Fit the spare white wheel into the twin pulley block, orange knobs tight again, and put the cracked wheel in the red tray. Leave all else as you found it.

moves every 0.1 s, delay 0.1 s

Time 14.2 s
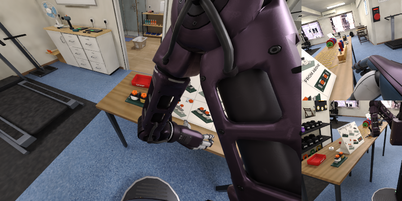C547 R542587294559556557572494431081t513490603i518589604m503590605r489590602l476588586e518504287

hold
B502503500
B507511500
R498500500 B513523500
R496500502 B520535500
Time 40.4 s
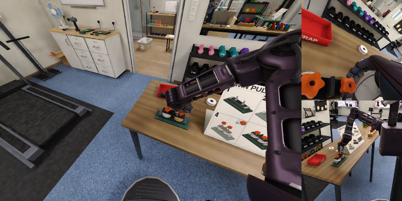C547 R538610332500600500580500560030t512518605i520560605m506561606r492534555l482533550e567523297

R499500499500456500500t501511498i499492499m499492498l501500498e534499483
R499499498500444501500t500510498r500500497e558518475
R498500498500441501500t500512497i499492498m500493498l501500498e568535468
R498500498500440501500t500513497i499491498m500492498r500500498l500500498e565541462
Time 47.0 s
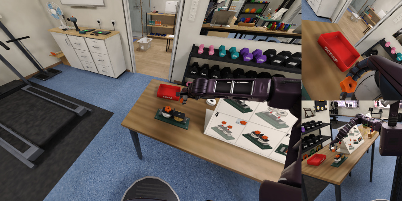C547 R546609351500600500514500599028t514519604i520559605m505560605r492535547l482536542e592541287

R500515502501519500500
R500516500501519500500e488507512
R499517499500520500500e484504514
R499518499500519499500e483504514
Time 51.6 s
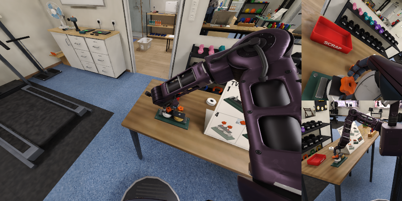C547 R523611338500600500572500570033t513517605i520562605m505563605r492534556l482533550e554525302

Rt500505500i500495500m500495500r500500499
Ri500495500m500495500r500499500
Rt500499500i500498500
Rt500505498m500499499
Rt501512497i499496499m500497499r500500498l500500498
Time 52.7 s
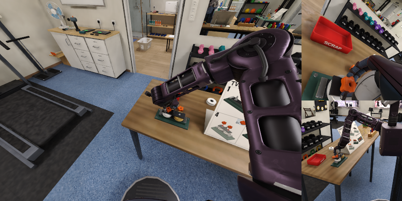C547 R523611338500600500572500570028t513520604i520560605m505561605r492533551l482534545e554525302

hold
Rr500500498l500500498
R500499500500489500500
R500499500500471500500
R500499499500457501500r500501499l500501499e540507490
R500500499500452501500e556521487
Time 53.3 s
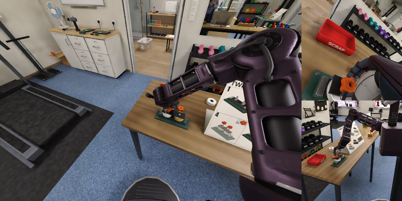C547 R523611338500600500552500585028t513519604i520560605m505560605r492533549l482534544e563525300

R499500499500452501500e561532484
R499499499500452500500e557534480
R499499500501452500500t500515496r500501499e548529478
R499500500501452501500i500494499e533515480
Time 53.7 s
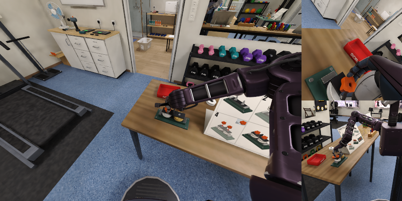C547 R523611338500600499489501599028t513519604i520560605m505560605r492534548l482535543e583537293

R499499500501462501500t500507499i500497500m500497500e519504486
R499499500500478501500t500499500i500501500m500501500r500499501
R499499503500492500500t500497500i499502500m500502500
R500500508t500496500i500504500m500504500
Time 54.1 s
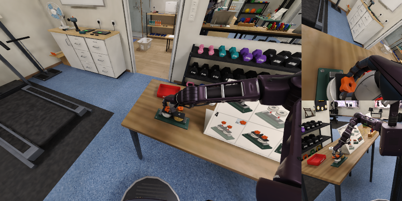C547 R523611338500600500448500585031t514518605i520561605m505561605r492534548l482535543e588537290

R500500511500502500500t499493500i500507500m500507500r500500502l500500501
R500500513t497494500r500500503l500499503
R498500513500502500500r500499503
R498501512500502500500t496501499r500501504l501498504
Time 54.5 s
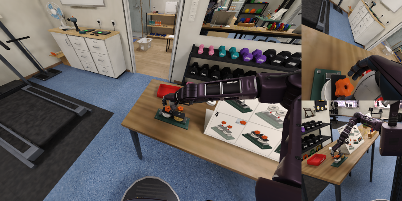C547 R523611342500600500449500586049t515506605i520567605m505568605r492533551l482534545e586537291

R497501510501503500500t497505499l500500503
R497500509t498508500r500501503
R496500508500502500500t500510500l500500501
R495500507500502500500t502511500l501499502
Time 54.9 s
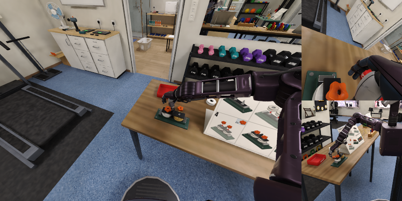C547 R523611346500600500451500587052t509503604i520568605m505568605r492534554l482534548e584537293

R494500505500503500500t504511500
R493499504t506511500l500500501
R492499503500503500500t508509500
R491500502500503500500
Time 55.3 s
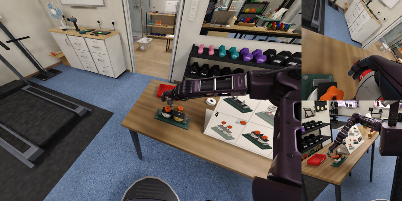C547 R521611348500600500453500588044t507512603i520568605m505568605r492534555l482533550e582538294

R491500500500503500500t509504501
R491500498t509500501
R492500496500503500500t509496501
R492500495t507493501
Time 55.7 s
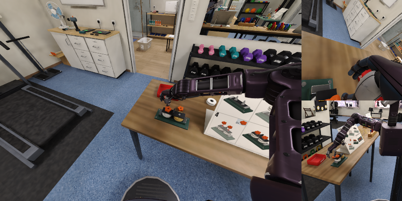C547 R519611349500600500456500590036t512520604i520568605m505568605r492534555l482533550e580538295

R493500495500503500500t506491501
R494500494t504489501
R495501493500503500500t502488501
R496501492t499488501
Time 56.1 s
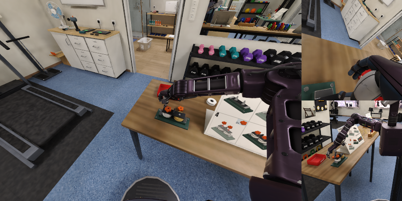C547 R517611348500600500459500591038t518517604i520568605m505568605r492534555l482533550e580538296

R497501491500503500500t497487500
R499501491t496488500
R501501491500502500500t494489499
R503501492500502500500t493490499
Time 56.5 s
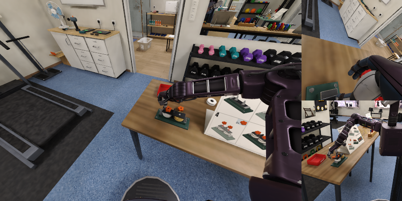C547 R516611345500600500462500592045t519510605i520568605m505568605r492534555l482533550e580539296

R504501492500503500500t491492499
R505500493t491494499
R506500494500502500500t491497499
R507500495500502500500t491499499
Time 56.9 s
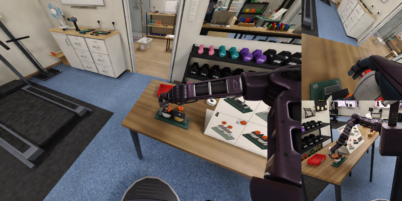C547 R517611343500600500464500593052t516504604i520568605m505568605r492534555l482533550e582539295

R507500496500502500500t491502500
R507500498500502499500t492504500
R507500500500502499500t493506500
R507500501500502500500t494508500
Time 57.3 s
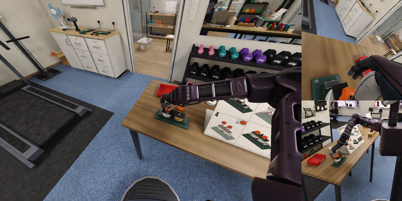C547 R520611342500600500467500594053t511502604i520568605m505568605r492534555l482533550e584539294

R507500502500503500500t495509500
R507500503t497510500
R506500505500502500500t498511500
R505500506500502500500t500512500
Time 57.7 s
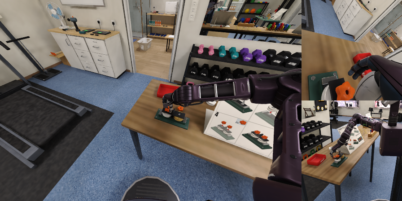C547 R523611342500600500470500595051t508504604i520568605m505568605r492534555l482533550e585539293

R504500506500503500500t501512500
R502500507t503512499
R500500507500502500500t504512499
R499500507500502500500t505511499
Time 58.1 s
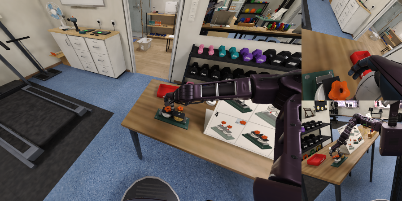C547 R524611345500600500472500596047t507509604i520568605m505568605r492534555l482533550e585540293

R498499507500503500500t507509500
R496499507t508507500
R495499506500503500500t509505500
R494500505t509503500
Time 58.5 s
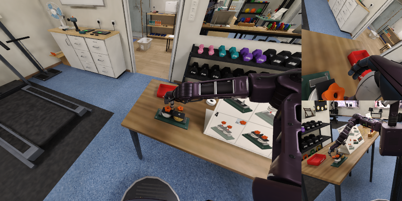C547 R525611347500600500475500597040t508515604i520568605m505568605r492534555l482533550e584540293

R493500503500503500500t509501501
R492500502t509498501
R491500501500503500500t508495501
R491500499500503500500t507492501
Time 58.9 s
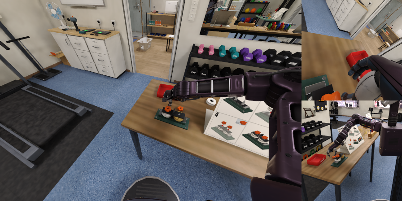C547 R523611349500600500478500598036t513519604i520568605m505568605r492534555l482533550e581540295

R491500498500503500500t506491501
R492500496t505489501
R492500495500502500500t504488501
R493501494500503500500t502487500
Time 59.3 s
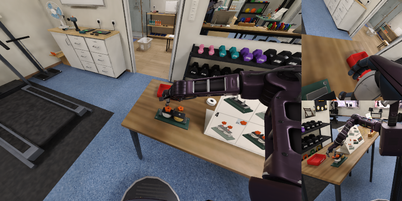C547 R521611349500600500481500598038t517518604i520568605m505568605r492534555l482533550e580540296

R494501493t500486500
R495501492500502500500t498486500
R497501491500502500500t496486500
R498501491500503499500t494488499
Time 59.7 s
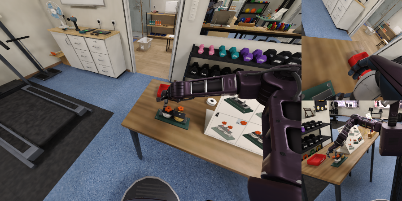C547 R518610348499600500484500599044t520512605i520568605m505568605r492534555l482533550e579540297

R500501491500503499500t492489499
R501501492500502500500t491492499
R502500492500502500500t491496499
R503500493500502500500t491499499
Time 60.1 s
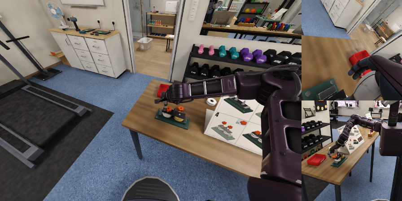C547 R518611345500600500487500599053t517503604i520568605m505568605r492534555l482533550e579540297

R504500493500502500500t491501499
R506500494500502500500t491502500
R507500495500502500500t491504500
R507499496500502500500t492505500
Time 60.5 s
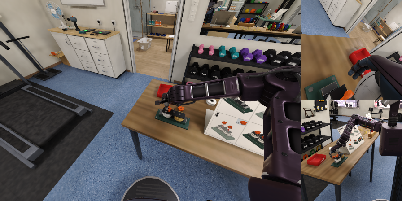C547 R520611343500600500490500599053t513503604i520568605m505568605r492534555l482533550e581540296

R507500497500502500500t493507500
R508500499500502499500t494509499
R508500501500503499500t496510499e502496498
R507499502t497510499
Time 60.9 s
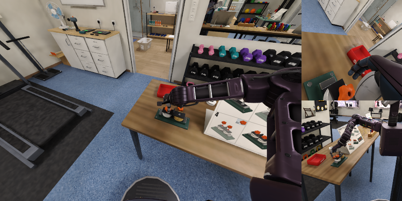C547 R523611342500600500492500600052t509504604i520568605m505568605r492534555l482533550e582540295

R505499502500502500500t499511500
R502499502t500511500
Rt502511500
Rt503511500
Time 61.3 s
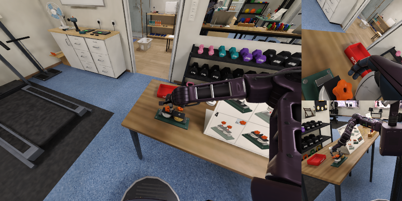C547 R524611342500600500495500600048t507507604i520568605m505568605r492534555l482533550e583540295

Rt504511500
R499500502t505511500
R501500504501501500500t506512500
R503499505501502500500t506512500
R503499507t506513500
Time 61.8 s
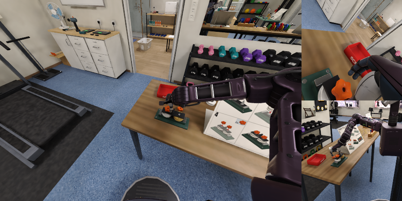C547 R525611343500600500496500600048t509507604i520568605m505568605r492534555l482533550e583540295

R502500508500502500500t506514499
R501500508500503500500t507514499
R499499508500503500500t508514499
R497499508500503500500t509512499
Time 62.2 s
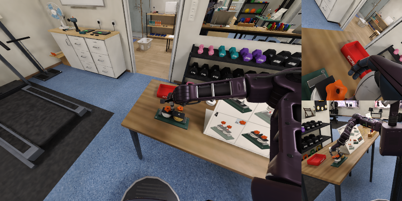C547 R527611345500600500498500600043t509512604i520568605m505568605r492534555l482533550e583540294

R496499508
R495500507500503500500t510506500
R494499505501503500500t508500500
R494499504501503500500t507497501
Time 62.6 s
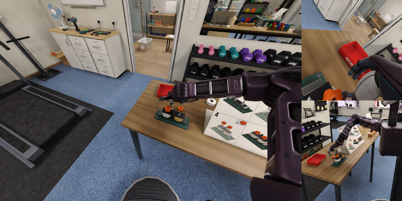C547 R526611348500600500501500600033t514522603i520568605m505568605r492534555l482533550e581540295

R493500503t505493501
R493500502500503500500t502491501
R493500500t500489501
R493500499500503500500t499488501
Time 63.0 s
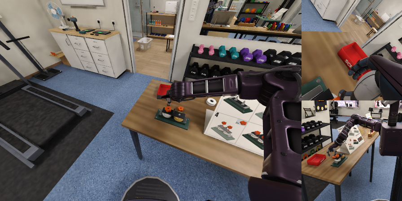C547 R524611350500600500504500600036t517519604i520568605m505568605r492534555l482533550e579540297

R492501497t499487501
R492501496500502500500t499486501
R492501495500502500500t499485500
R493501493500503500500t498485500
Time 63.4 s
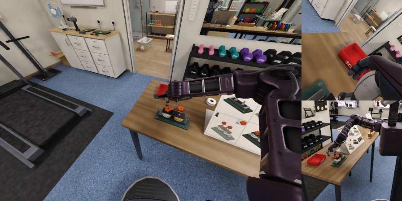C547 R522611350500600500507500600040t516516605i520568605m505568605r492534555l482533550e577540298

R494501491t497484499
R496501490500502500500t496484499
R498501491500502500500t494485499
R500501491500502500500t491487499
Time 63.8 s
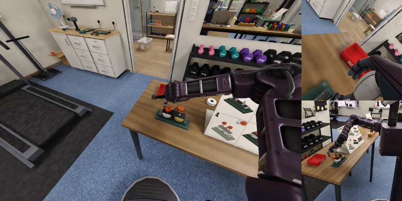C547 R520611347500600500510500599049t519506605i520568605m505568605r492534555l482533550e576540298

R500501491500502500500t490492499
R501500491500502500500t490496499
R502500492500502499500t491500499
R504500493500502499500t492503499
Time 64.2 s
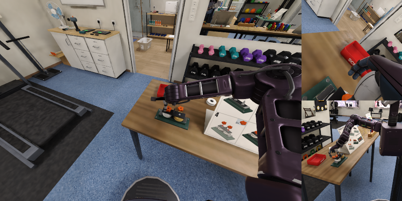C547 R520611344500600500513500599056t513500604i520568605m505568605r492534555l482533550e576540299

R505500494500502500500t493505499
R506499494500502500500t494507500
R506499495500503500500t495508500
R507499496t495509500
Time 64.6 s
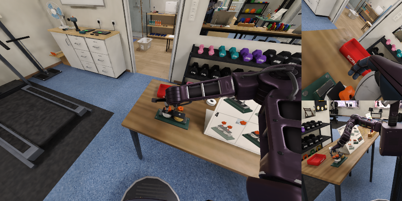C547 R522611342500600500516500599053t511503604i520568605m505568605r492534555l482533550e578540298

R507500498500502500500t496510500
R508500499500502499500t497511500
R508500501500502499500t498511500
R508499502500502500500t499512500
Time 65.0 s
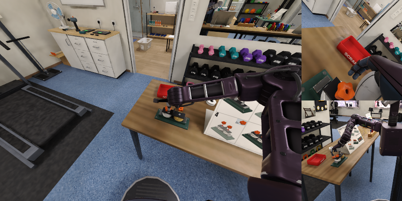C547 R525611342500600500518500598050t509505604i520568605m505568605r492534555l482533550e579540297

R507499504500503500500t500512499
R506500505t502512499
R504500506500502500500t504512499
R503499506500502500500t506510500
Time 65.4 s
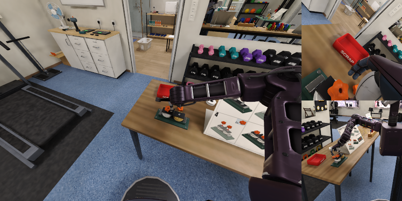C547 R528611343500600500521500598045t507511603i520568605m505568605r492534555l482533550e580540296

R502499507500503500500t507509500
R500499508501503500500t508507500
R498499507501503500500t508505500
R497499507t508503501
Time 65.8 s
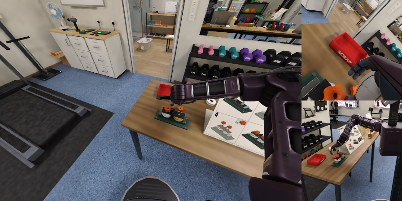C547 R529611346500600500524500597039t508516603i520568605m505568605r492534555l482533550e580540296

R496500506500503500500t509501501
R495500505t509498501
R494500504500503500500t509495501
R492500503t508493501
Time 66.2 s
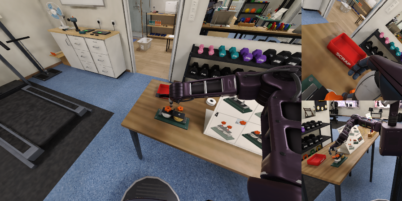C547 R528610348500600500527500596036t512519604i520568605m505568605r492534555l482533550e578541297

R491500502500503500500t507491501
R491500500t506489500
R491500499500503500500t505488500
R492501497t503486500e491498504
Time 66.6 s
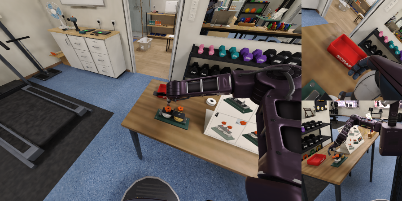C547 R526610349500600500530500595038t518517604i520568605m505568605r492534555l482533550e575541298

R492501496500502500500t500486500
R492500495501502500500t498486500
R494500494501503500500t495486500
R495501493t494488500
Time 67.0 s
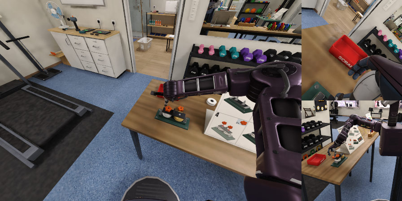C547 R523610349500600500533500594045t520510604i520568605m505568605r492534555l482533550e573539300

R496501492500502499500t493490499e494495502
R497501491500502499500t491492499e494491501
R498500491500502500500t490495499e493491501
R499500491500502500500t491498500
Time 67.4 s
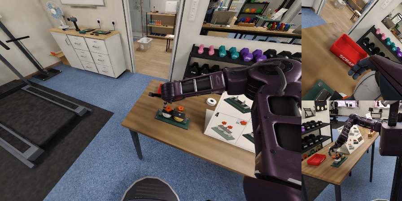C547 R522610346500600500535500594053t517503604i520568605m505568605r492534555l482533550e571537300

R501500491500502500500t491501500
R502500492500502500500t492503499
R502499491500502500500t492505499e497493499
R497499486t493506499e491487500
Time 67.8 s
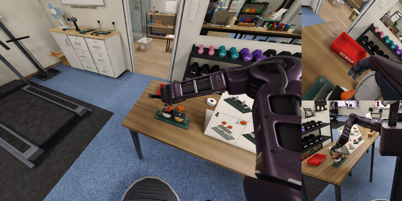C547 R522610343499600500538500592053t513503604i520568605m505568605r492534555l482533550e571536300

R494498482t497502500i500499500
R499498485t502506501i500497500m500497500
R505499491t505511500i500493499m500493499r500500498l500500498
Rt503506500i500498500m500498500r500500501l501500500
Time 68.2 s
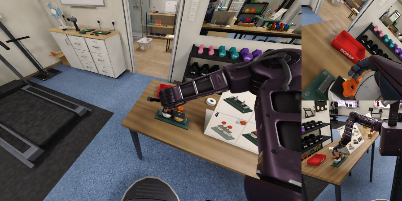C547 R522610338500600501538500592043t511510604i520565605m505565605r492534555l482533550e570533300

R502500498t502502500i500499500m500499500
Rt501499501i500502501m500502501l500500501
hold
Rt500501500i500501500
R499499500500494499500
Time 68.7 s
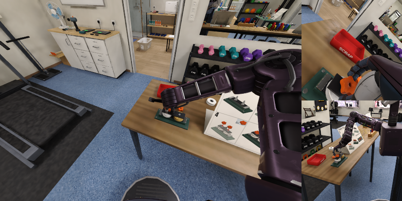C547 R523610338500600500538500592040t513513605i520565606m505565605r492534556l482533550e571533299

R499499500500484499500t500502500i500498500m500498500
R499499500500481500500t500508500i500492500m500491500
R500500500500486500500t500505499i500498500m500497499r500500499
R499500499500494500500t500505500i500495500m500495500
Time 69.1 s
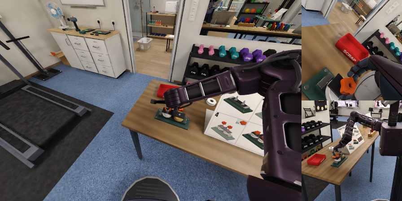C547 R523610338500600500520500598032t513517605i520561605m505561606r492534556l482533550e575533297

R499499499500498500500t499501500i500499500m500499500
R499499500500487500500t500507499i500496499m500495499e513504494
R499500500500469500500t500513497i499494498m500493497r500500497l500500498e528509486
R500500499500455501500t501516496i499493498m500492497l501500498e536515480
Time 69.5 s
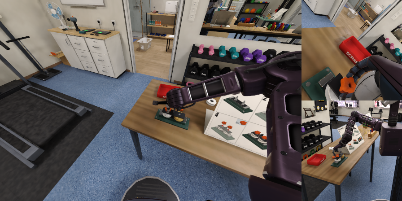C547 R523610338500600500506500600030t514517605i520559605m505559605r492534555l482533550e580534295

R500499499500450501500t500516496e532513480
R499498500500460500500i499493499r499500498l501501498e522508485
R499497500501477500500m500492498r499500498l500500498
R499497500501491501500t498515497r500500498l500500498
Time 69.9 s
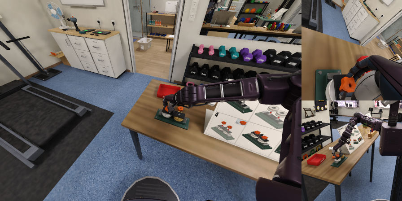C547 R523610338500600500450500587028t515519604i520559605m505559605r492534552l483534547e589538289

R499497500
Rr500500498l500500498
hold
hold
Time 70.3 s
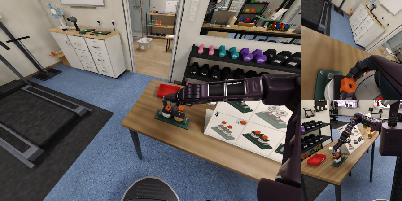C547 R523609338499600501446499584028t513518605i520558605m505559605r492534550l482533545e589537289

Rt501515496r500501498l500501499
hold
R499500499
R499501499
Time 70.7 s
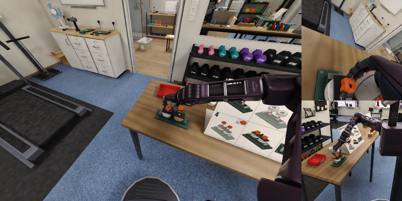C547 R523609338499600501447499584028t513518604i520558605m505559605r492535548l482534544e589537289

Rr500501499l500501499
hold
hold
R501494503
R503489509500501499500
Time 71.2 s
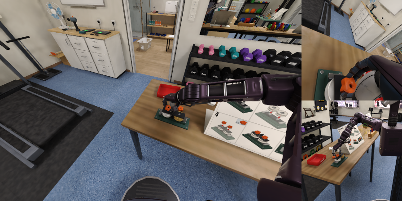C547 R523609339499600500447499585028t513518604i520558605m505559605r492536547l481535543e589537289

R508489524500504500500e497496502
R513495536500506500500e495505506
R517506543500508500500e493514510
R516517541500509500500e489517513
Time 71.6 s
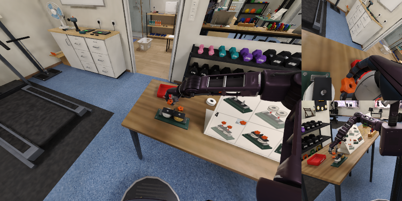C547 R528607351500600500453500588028t513518604i520558605m505559605r492536547l481535543e587538291

R510529526501508500500
R503536510501507500500
R500535501t502515497
R499528499501502500500
